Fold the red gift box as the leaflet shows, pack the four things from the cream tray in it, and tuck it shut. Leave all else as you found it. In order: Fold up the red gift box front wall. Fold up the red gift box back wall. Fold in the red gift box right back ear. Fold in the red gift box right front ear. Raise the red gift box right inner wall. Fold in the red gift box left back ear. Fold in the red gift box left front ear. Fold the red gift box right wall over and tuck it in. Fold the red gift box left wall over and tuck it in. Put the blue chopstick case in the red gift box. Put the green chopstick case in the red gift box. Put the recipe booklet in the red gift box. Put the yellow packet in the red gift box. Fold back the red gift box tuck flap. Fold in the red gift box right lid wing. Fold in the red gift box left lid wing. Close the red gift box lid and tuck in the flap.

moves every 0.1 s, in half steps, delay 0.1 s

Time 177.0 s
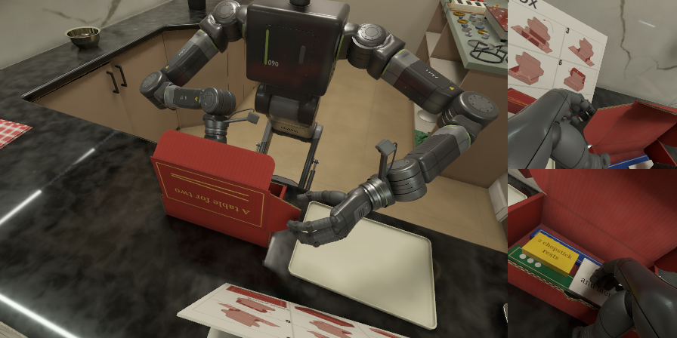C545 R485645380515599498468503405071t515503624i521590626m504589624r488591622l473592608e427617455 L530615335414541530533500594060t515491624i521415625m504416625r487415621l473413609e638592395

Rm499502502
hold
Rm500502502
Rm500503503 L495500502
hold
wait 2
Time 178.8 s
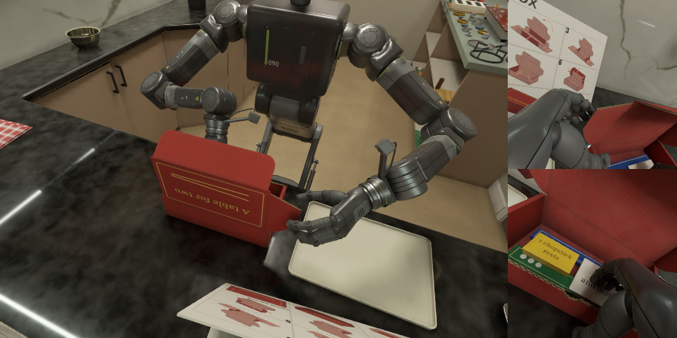C545 R485644380515599498468503405072t515503624i521590626m504590625r487591622l473592608e427617456 L529615335414541530533500594060t515491624i521415625m504416625r487415621l473413609e634608398

Rm500505502
hold
hold
L507498525500496500500
L514500549501494498500
Rm500506502 L515502563499492497500
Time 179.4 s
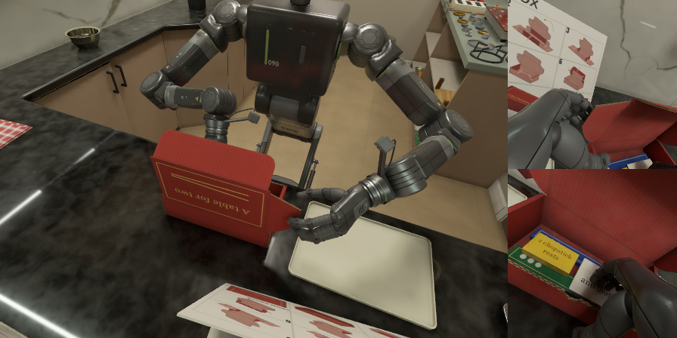C545 R485644380515599498468503405071t515503624i521590626m504590625r487591622l473592608e427617456 L531615339413541528531500595060t515491624i521415625m504415625r487415621l473413609e638607401

L506502565499492497500
L492504566499492497500i500501500
L480504565501490498500
L464500556501490498500i500503500
Rm500506502 L449496546501490498500
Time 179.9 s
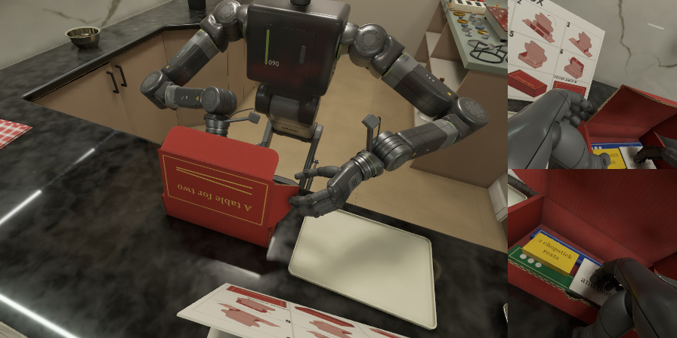C545 R485644381515599498468503405072t515503624i521590626m504590625r487591622l473592608e427617456 L529616355412543520522500597061t515490624i521413625m504415625r487415621l473413609e645603406

L437490526501486498500i500505500
L432488508501482498500
L431488493500480500500i501505501
L433490483500482500500
L435494475500482500500
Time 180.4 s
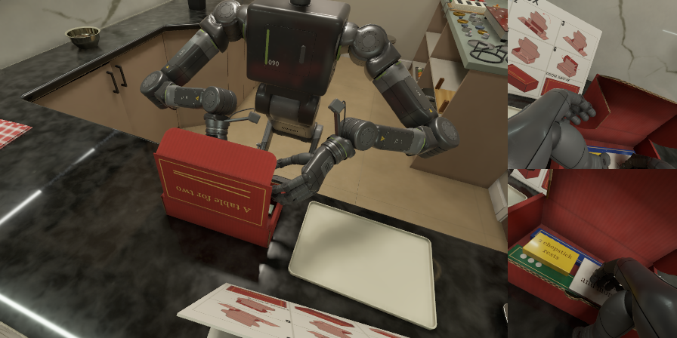C545 R485644381515599497468502405072t515503624i521590626m504591625r487591622l473592608e427617456 L514613357410544507508500600059t515490624i521418626m504416625r487415621l473413609e630619402

L436500467500482500500
L441506458500482500500i501499500
L451508456501484498500
L469508470i500497499
Rm499505501 L490504492
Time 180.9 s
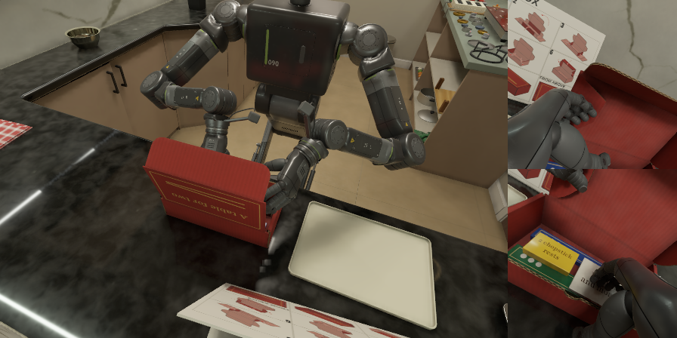C545 R485644381515599497468502405072t515503624i521590626m504591625r487591622l473592608e427617456 L502614348410544495494500600058t515490624i522418626m504417625r487415621l473413609e612627398

L525500523500510500500m500498500
L555500549500520500500
L583498545500528500500
L597498527500530500500e636412528
L605498507500528500500
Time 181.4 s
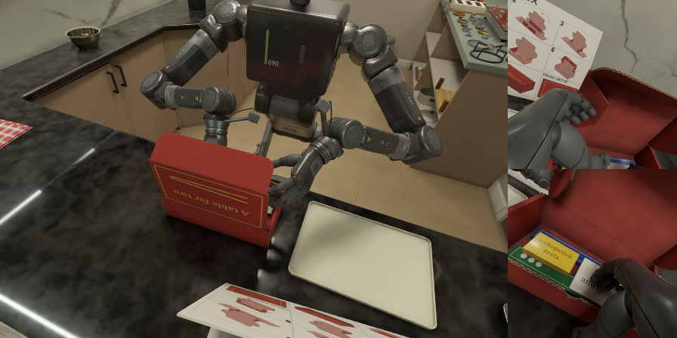C545 R485644381515599498468503405072t515503624i521590626m504591625r487591622l473592608e427617456 L516614356411544509510500599060t515490624i521416625m504415625r487415621l473413609e632617403

L599498496500520500500
L566496493
L526496495
hold
Rm500504502 L496500498
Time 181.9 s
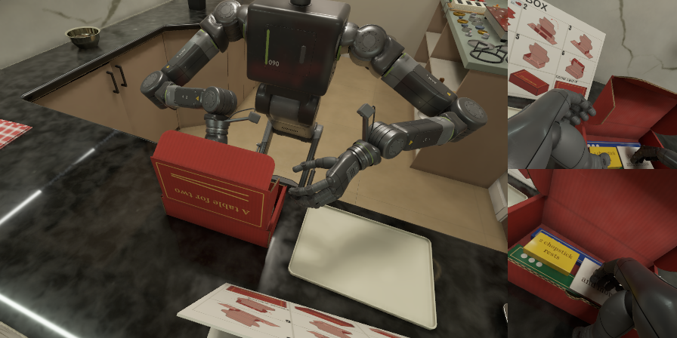C545 R485644381515599498468503405072t515503624i521590626m504591625r487591622l473592608e427617456 L530614356412544517519500598060t515490624i521416625m504415625r487415621l473413609e646603408

hold
hold
hold
L499500497
hold
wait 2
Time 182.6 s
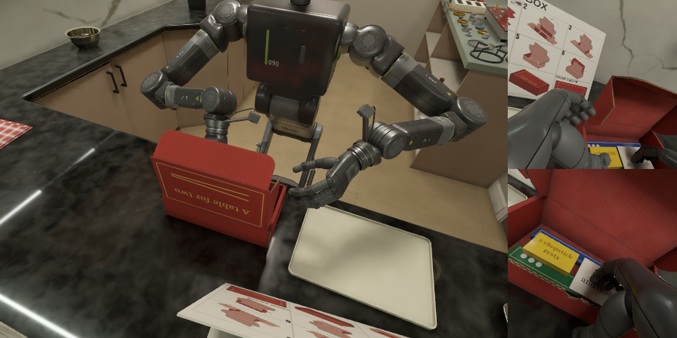C545 R485644381515599498468503405072t515503624i521590626m504591625r487591622l473592608e427617456 L531614356412544517519500598060t515490624i521416625m504415625r487415621l473413609e647603408

R498472506t500506500i500496500m500495501r500495500l500495501e495482487 L498514488502510501500t500505500i500495500m500495500r500495500l500496500
R501428509t500511500i500491500m500489501r500489500l500490501e494464474 L498526478503518503500t500511500i500489500m500490500r500489500l499491498
R506392502500500496500t500505500i500490500m500489499l500494501e498452462 L500532468503522503500t500516500i500484500m500485500r500485500l499488496
R514388502497500497500t500504500i500497500m500495499r500495500l500496500e506452459 L501528470500522504500t500517499i500484499m500483500r500485500l500489495
R528392496491500496500t500501500m500499499r500498500 L502528475500524504500r500491500l500492496
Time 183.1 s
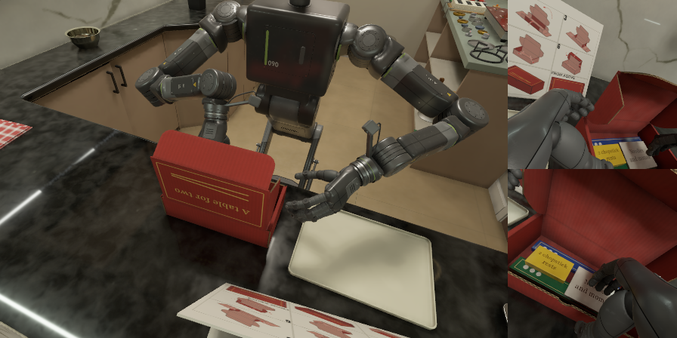C545 R486627381517599498468504405055t515511624i521581626m504581625r487581622l473584610e427609449 L531620350414542530532499595093t515507624i521399625m504399626r487399622l472401605e644603405

R540398488485500494500t501510499i500497499m500497499 L501530477500524504500i500495499r500494500l500495497
R548402483482498492500t500501500i500498500m500498500 L501530477502524505500
R550404479480498492500t500507499i500496499m500497500 L500530474501524503500
R551406476480500492500t500498500i501500500m500500501 L500530474501522503500
R552410469479500493500i500501500 L500528474501522503500
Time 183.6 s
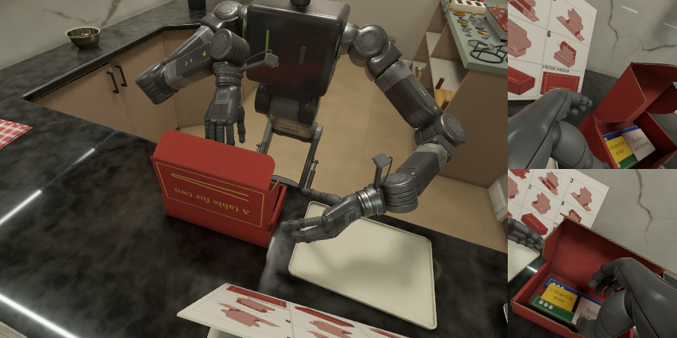C545 R498603376522596484468491406046t515517624i521578625m504578625r487580622l473582609e434600437 L532628344421538547551499586096t515512623i522394624m504394625r487393622l473398604e633614401

R550416458482500497500i500501500m500501500e541450452 L500528474500522504500
R549422445485498500500e536432454 L499530476500524504500
R545428432488498502500e529406460 L494532478503524503500
R536438424493500501500e528408468 L488532482501520503500
R513460412505502498500e534434475 L468528498501514503500
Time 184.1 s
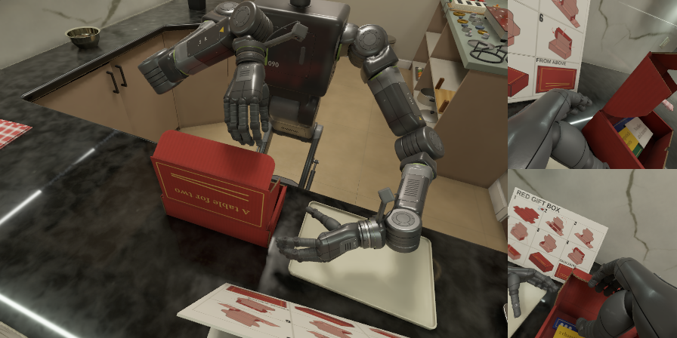C545 R510584360523594473469481407049t515515624i521579625m504579625r487580622l473582609e443582426 L531636338430534563567500574096t515512623i522394624m504394625r487393622l473398604e617618394

R490486403518500492500 L453526515
R472512400526500489500 L444520526
R468528411526500489500 L447516530
R477524445516500494500 L462508530
L479502526
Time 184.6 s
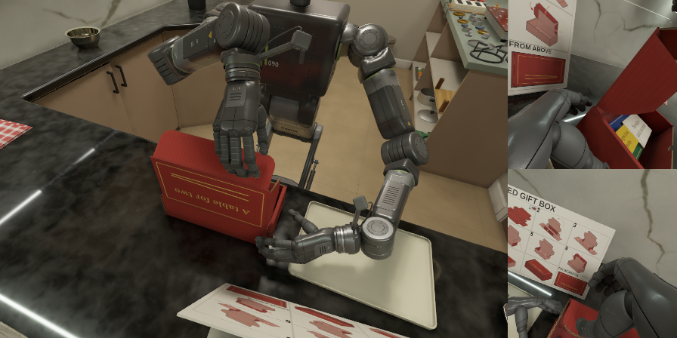C545 R506586338529595491468500405049t515515624i521579625m504579625r487580622l473582609e454576421 L519641343432534565569500572096t515512623i522394624m504394625r487393622l473398604e611622394

L492498518
hold
hold
R497500501
hold
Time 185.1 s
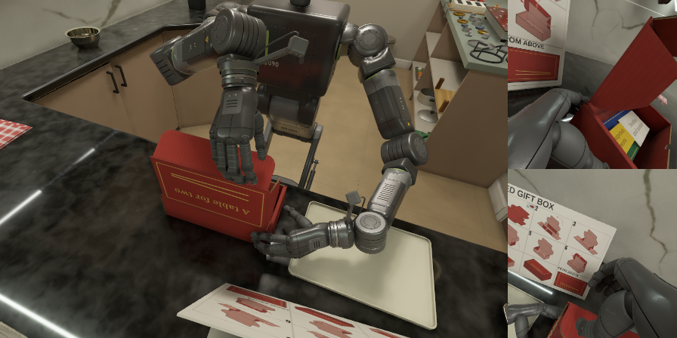C545 R506586338529595490468500405049t515515624i521579625m504579625r487580622l473582609e454576421 L519641345432534565569500572096t515512623i522394624m504394625r487393622l473398604e612623395

hold
R498498504
R498498506 L500496504
R495498507 L500496504
hold
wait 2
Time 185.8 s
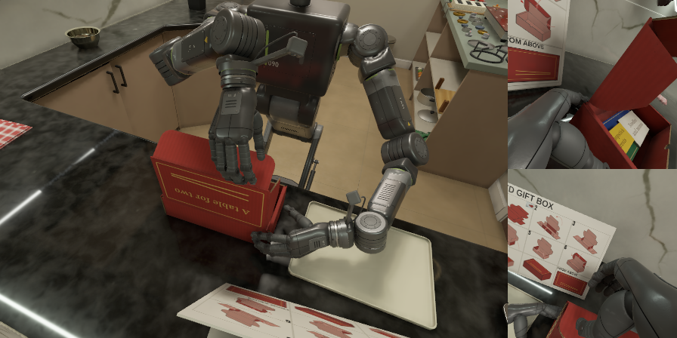C545 R505587338529595490468500405049t515515624i521579625m504579625r487580622l473582609e453576421 L519641345432534565569500572096t515512623i522394624m504394625r487393622l473398604e612623395

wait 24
R505514515508502497500
R509532525518502494500
R509540530527502492500
R507538529532500490500
R506538526535500489500
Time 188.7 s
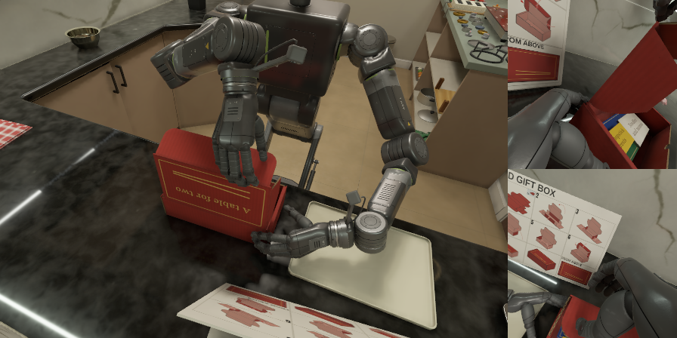C545 R507593343533594503467514407049t516515624i521579625m504579625r487580622l473582609e455579421 L519641345432534565569500572096t515512623i522394624m504394625r487393622l473398604e612623395

R507538525532500490500
R509534530515498500500t499500500
R514526538494498510500t499500501e481524509
R516520546478498517500t499500501e465524516 L498496504
R515516547471498518500
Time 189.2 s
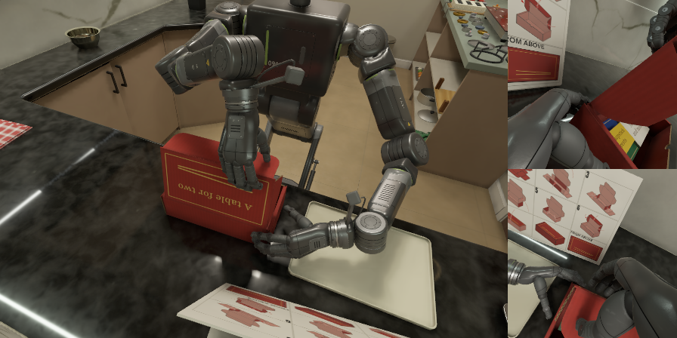C545 R510601351534593514468526409050t515514624i521579625m504579625r487580622l473582609e453583422 L519641345432534565569500572096t515512623i522394624m504394625r487393622l473398604e612623395

R513520547468498519500
R514522545468500519500
R515526543470500520500
R514528540470500520500
R513530538469500522500
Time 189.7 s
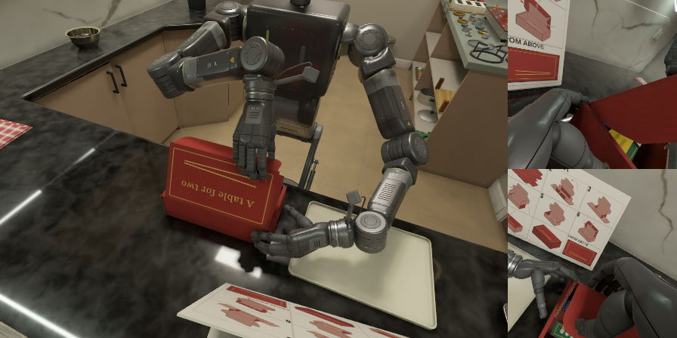C545 R513606360517598489467495406050t515514625i521579625m504580625r487580622l473582609e448589425 L519641345432534565569500572096t515512623i522394624m504394625r487393622l473398604e612623395

R511532535468502519500t499500499
R510534532469502517500
R506536526470500514500
R504538517474500511500t498501500e495518507
R498540504479500509500
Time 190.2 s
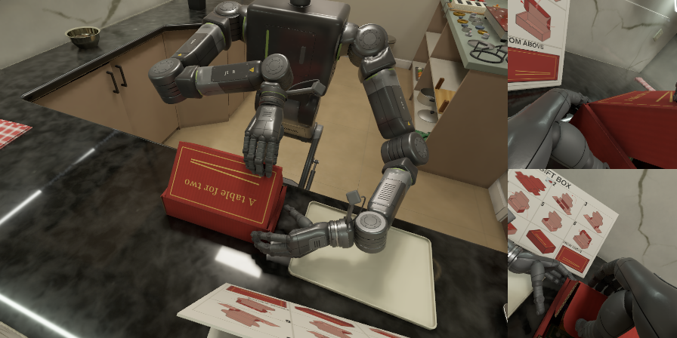C545 R516615367503593464469467411051t515513624i521579625m504580625r487580622l473582609e447594427 L519641345432534565569500572096t515512623i522394624m504394625r487393622l473398604e612623395

R495538491
R492534484497500501500
R492534484497500501500t499503500
R493534491495500502500m500499501
R497528503t500503500r500498500l499499500
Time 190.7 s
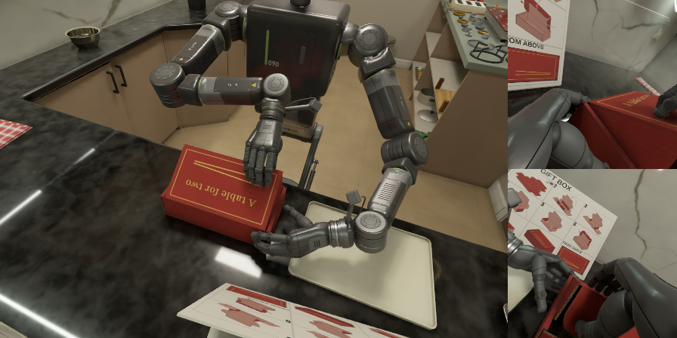C545 R515623364500590457470459414053t515512624i521579625m504580625r487580622l473582609e446599429 L519641345432534565569500572096t515512623i522393624m504393625r487393622l473398604e612623395

R499516513t501509499i500497500m500498499r500494500l499494500 Li499502501
R499508513512502496500r500499500
R499502508525502491500m500495499l500496500e502492496
R498496506533502488500i500497500r500498499 Li500502501
R498498506535500489500t500506500m500496500r500499500 Li500502501
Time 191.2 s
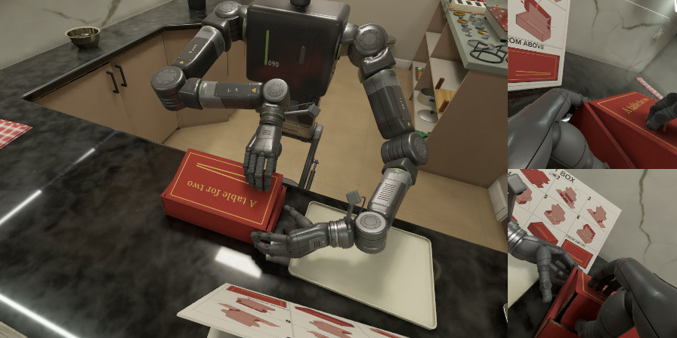C545 R516626366503594466469468411049t515515624i521578625m504582625r487580622l472577609e447599428 L519641345432534565569500572096t515512623i521393624m504393625r487393622l473398604e612623395

R500504506538500487500 Li500502501
R500512506536500487500r500499500
R500522504533500488500t500505500i500497500m499493500l500498500
R500528504528500490500t500502500i500498500
R500526504518500492500l500497500
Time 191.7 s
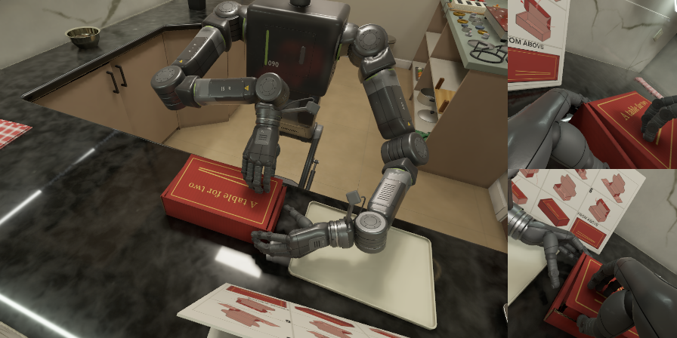C545 R516629368513599494467499406041t515521624i521574625m504580626r487579622l472575609e448600428 L519641345432534565569500572096t515512623i521395624m504393625r487393622l473398604e612623395

R500518504t500494500i500504500m500499499l500506500
R499508502503500499500t500493500i500505500m500502500r500501500l500508500
Rm500503500
Rm500503501 Li501500500
Rr500501500
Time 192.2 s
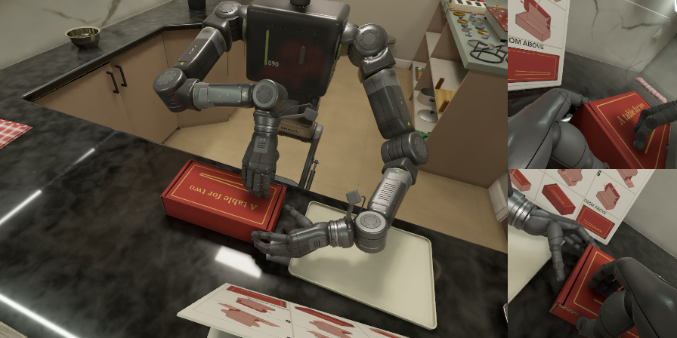C545 R516632369515599500467505406048t515515624i521579625m504578624r487579621l472582609e449601428 L519641345432534565569500572096t515512623i521395624m504393625r487393622l473398604e612623395

Rm500503502r500501500
Rm500504502
Rr500502500 Li499500500
Rr500501500
Rm500505502
Rr500499500
R493490506 L511492494
R479456513499500497500m500506503e480476502 L537478472e508476486
R460428524495500496500e456466512 L564462460497500497500
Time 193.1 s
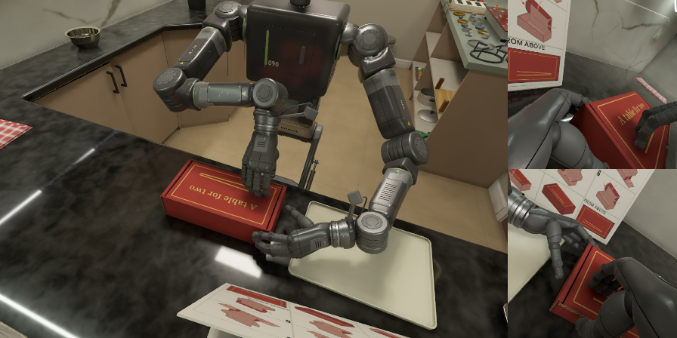C545 R515630370515599500467505406051t515514624i521579625m504582626r487580621l472582609e447599428 L522640343432534565569500572096t515512623i521394624m504393625r487393622l473398604e613621395

R434428544492500494500m500498499 L581454471494496493500
R415450558490500492500m500496498 L582454495491490485500
R407462563490500492500 L572454519485484479500
R404464564490498492500 L563450530482480475500
R407466563490498492500e412494593 L556454536483478473500
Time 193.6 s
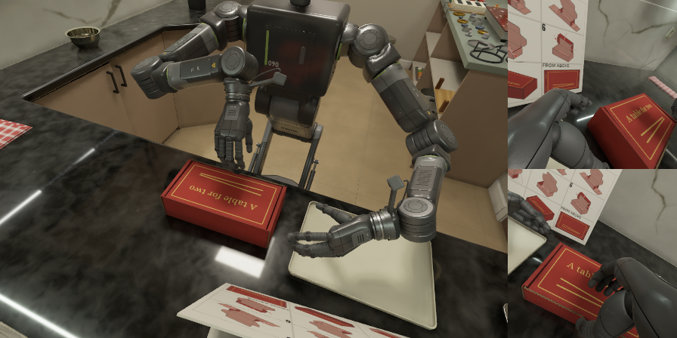C545 R496616382521597492468499405050t515514624i521579625m504580625r487580621l472582609e426597443 L541629341432549554561498579096t515512623i521394624m504393625r487393622l473398604e632611399

R406468561490500492500e414488603 L555454536481478473500
R406466561490500492500 L555454536482480471500
R408466561490498492500 L554454537483480473500
R406466561490498492500 L556452538481480473500
R419472555492500494500 L547460533484482476500
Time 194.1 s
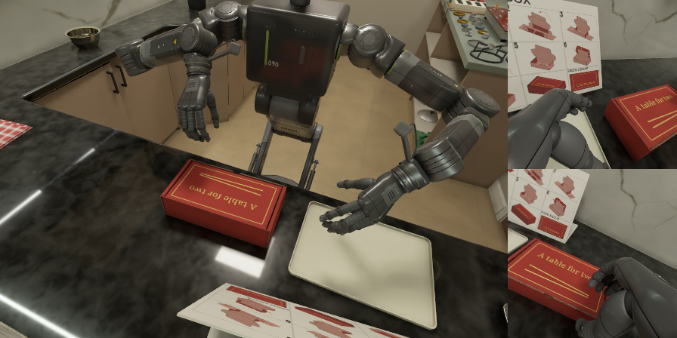C545 R472608397528595484468493405050t515514624i521579625m504580625r487580621l472582609e407594473 L555619349438572532545499590096t515512623i521394624m504393625r487393622l473398604e653591410

R454482533 L527474520
R485492511498500499500
L501500498500500500500
L500502496
L498500499
